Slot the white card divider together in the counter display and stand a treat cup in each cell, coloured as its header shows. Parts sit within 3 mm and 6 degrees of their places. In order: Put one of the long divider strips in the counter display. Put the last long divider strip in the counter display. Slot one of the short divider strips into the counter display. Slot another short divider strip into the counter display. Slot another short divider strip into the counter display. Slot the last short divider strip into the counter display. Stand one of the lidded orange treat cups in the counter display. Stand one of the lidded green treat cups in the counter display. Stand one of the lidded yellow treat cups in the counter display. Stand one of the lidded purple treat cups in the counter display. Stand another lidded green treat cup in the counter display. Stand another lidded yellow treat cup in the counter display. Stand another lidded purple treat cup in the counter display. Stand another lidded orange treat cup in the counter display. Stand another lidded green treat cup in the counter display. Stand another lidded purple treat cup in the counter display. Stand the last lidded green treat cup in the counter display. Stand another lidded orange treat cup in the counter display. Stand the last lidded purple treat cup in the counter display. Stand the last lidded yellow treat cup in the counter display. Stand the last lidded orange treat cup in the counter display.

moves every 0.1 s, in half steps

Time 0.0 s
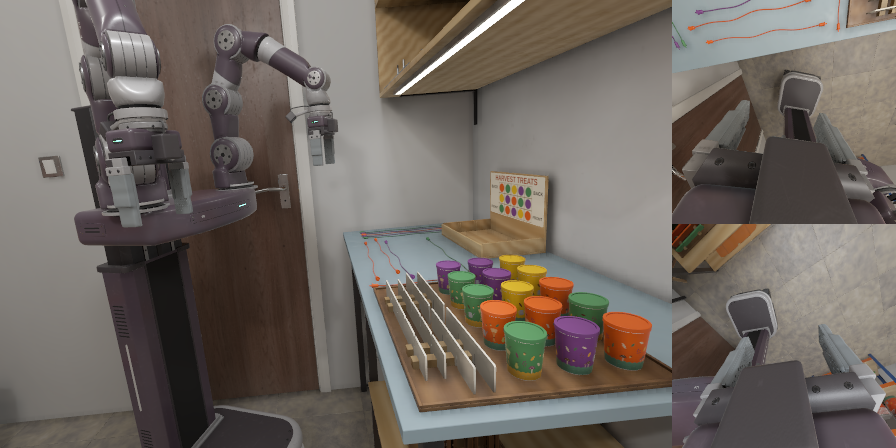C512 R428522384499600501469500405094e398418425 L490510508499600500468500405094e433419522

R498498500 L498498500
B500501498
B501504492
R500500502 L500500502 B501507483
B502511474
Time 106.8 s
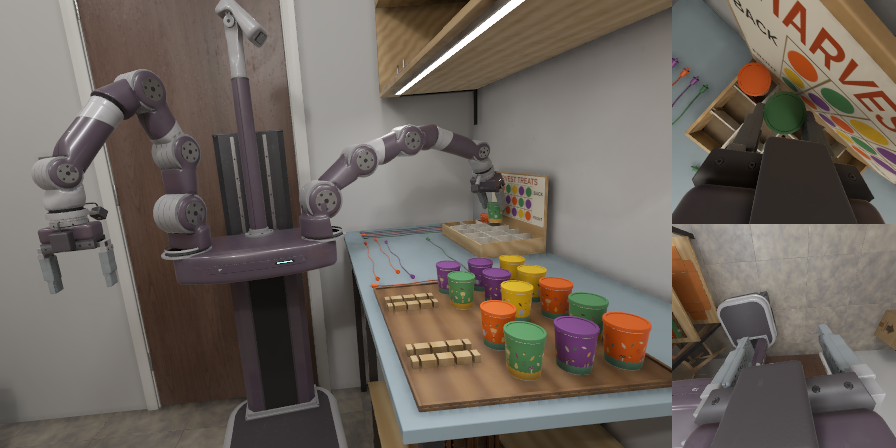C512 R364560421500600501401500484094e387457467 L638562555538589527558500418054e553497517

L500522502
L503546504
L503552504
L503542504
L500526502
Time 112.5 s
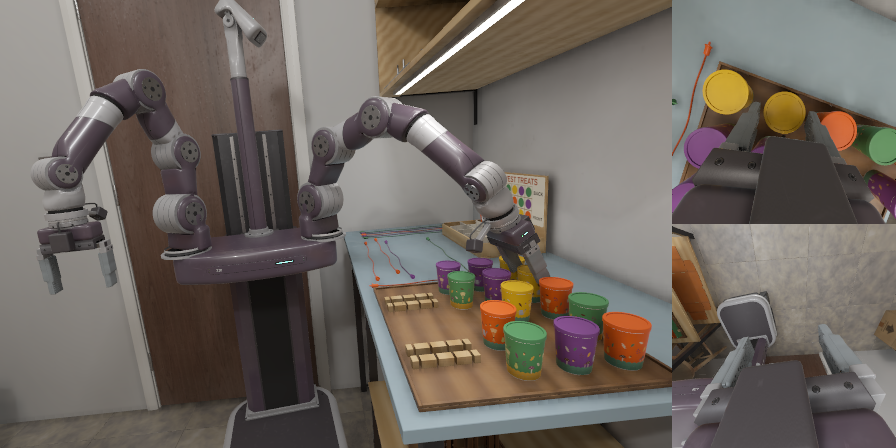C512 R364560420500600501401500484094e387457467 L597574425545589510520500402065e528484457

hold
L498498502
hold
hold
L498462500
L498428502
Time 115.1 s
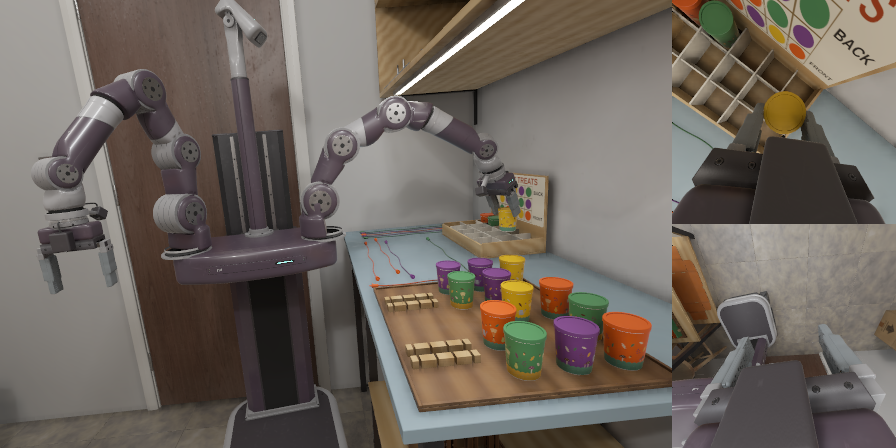C512 R364560421500600501401501484094e387457467 L628558513540589524551500414054e541479495

L535504602500490500500
L535504600500490500500
L535506589502490498500
L533508576
L525508553502496498500
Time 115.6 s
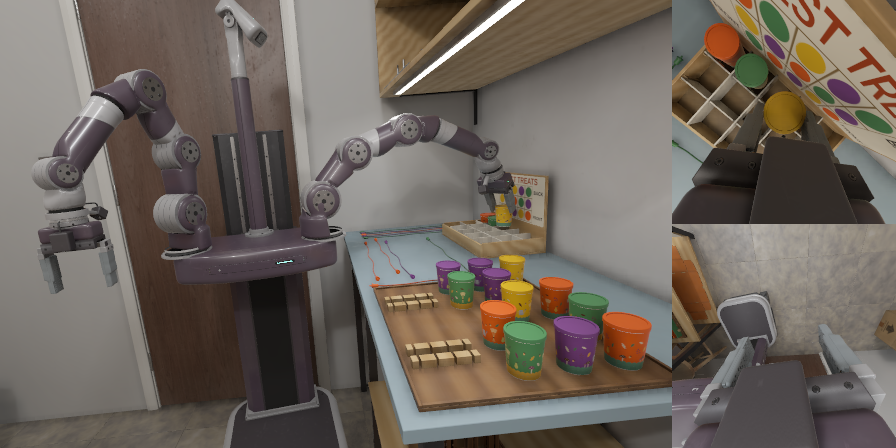C512 R364560421500600501401501484094e387457467 L637561537538589526557500418054e550490506

L519506531
L510502513
hold
hold
hold
hold
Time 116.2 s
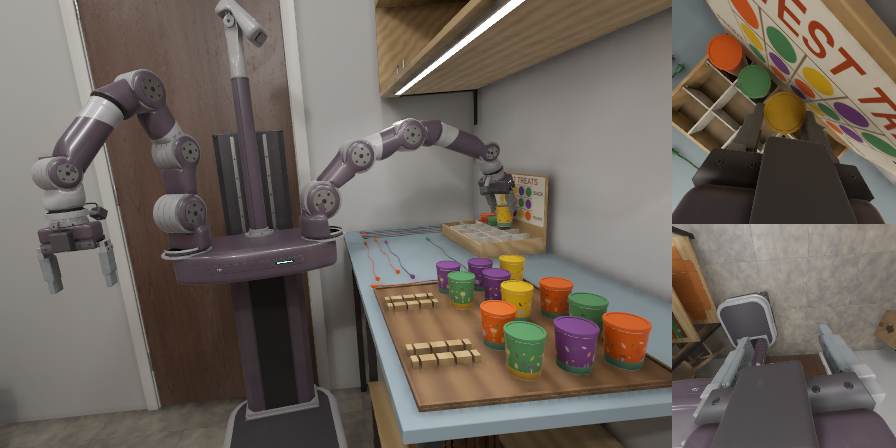C512 R364560421500600501401500484094e387457467 L639562539538589527558500418054e552493509

hold
hold
L498498498
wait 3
L500520500
L503544504
L503550504
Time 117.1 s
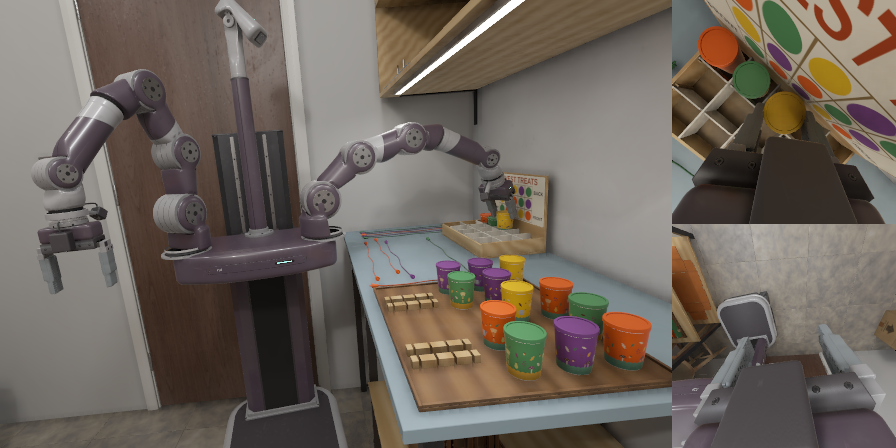C512 R364560421500600501401500484094e387457467 L639567539538589527558500418054e553496509

L502540502
L500528500
L498514500
L498508500
L498506500500500500506
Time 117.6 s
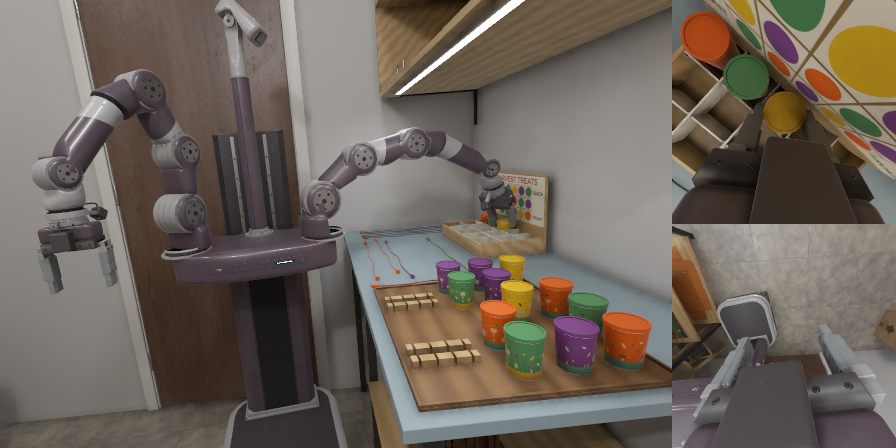C512 R364560421500600501401500484094e387457467 L640574540538589527558500418058e555500509

L500504500
hold
hold
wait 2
L484468490
L472442478500502500500
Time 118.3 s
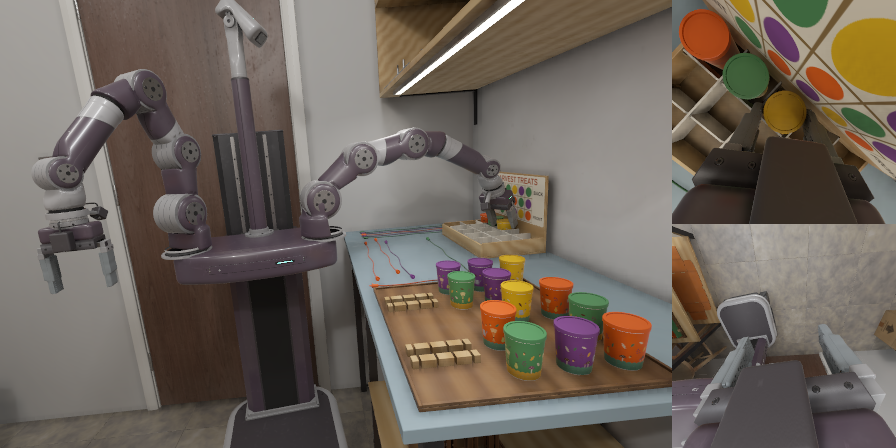C512 R365560421500600501401500484094e387457467 L639573539538589527558500418060e554498509

L464438455500506500500
L463454433500510500500
L464474415500512500500
L465492400500516500500
L464500394500518500500
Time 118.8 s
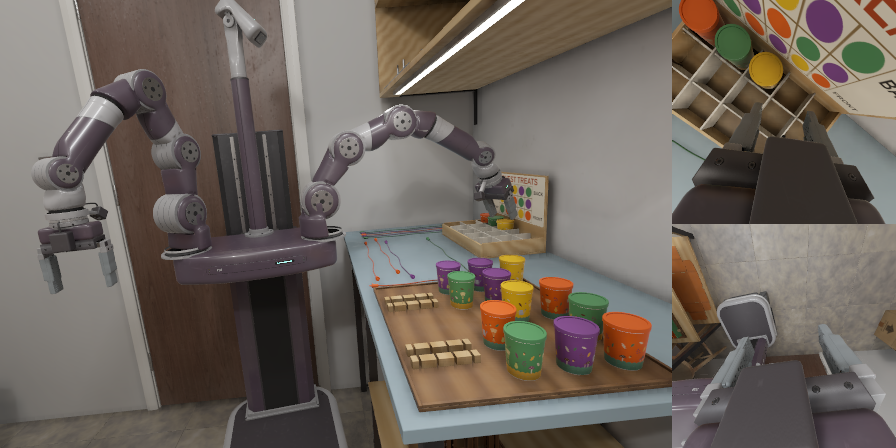C512 R364560421500600501401500484094e387457467 L630563521541588524550500413060e544484500

L464500392500520500500
L462498393498520500500
L462498393498518500505
L464500392498518500500
L464500392500520500500
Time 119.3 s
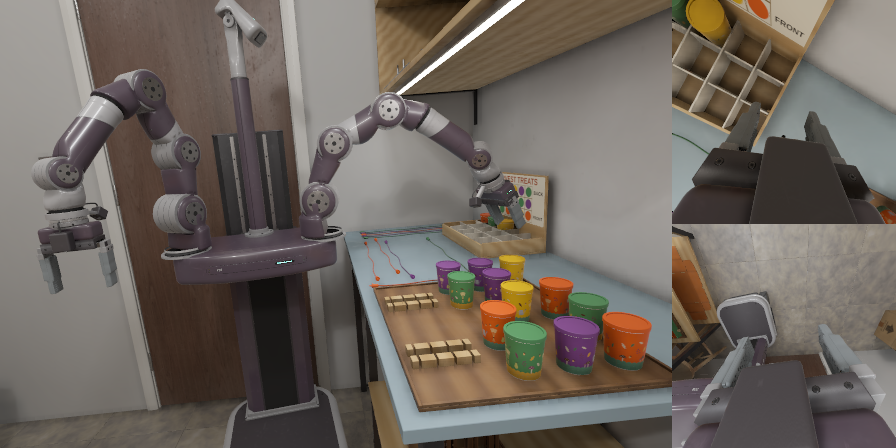C512 R364560421500600501401500484094e387457467 L622563496545587517536500407065e536477489

L464500392500520500500
L464500392498520498500
L462500393498520500500
L462498393500520500500
L464500390500520500500
